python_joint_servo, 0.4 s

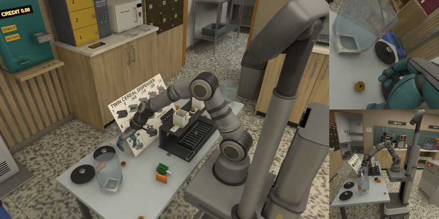R joints -2 29 6 103 50 32 -87, 515 145 100, 0 0 -100, 58 82 0, 40, tips 12 13 104, 20 65 105, 5 66 105. Torso joints 476. Base. Camera -108 693 887, 49 -66 -57, -81 -59 -1
arm.servo_j([-0.041, 0.499, 0.100, 1.803, 0.865, 0.558, -1.523])
arm.gripper.move(0.040)
arm.move_thumb(0.012, 0.013, 0.104)
arm.move_index(0.020, 0.065, 0.105)
arm.move_middle(0.005, 0.066, 0.105)
torso.move(0.476)
base.move(0.000, 0.000, 0.000)

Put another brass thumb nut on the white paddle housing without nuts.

arm.servo_j([-0.085, 0.664, 0.135, 1.681, 0.880, 0.527, -1.590])
arm.move_thumb(0.013, 0.013, 0.104)
arm.move_index(0.020, 0.066, 0.105)
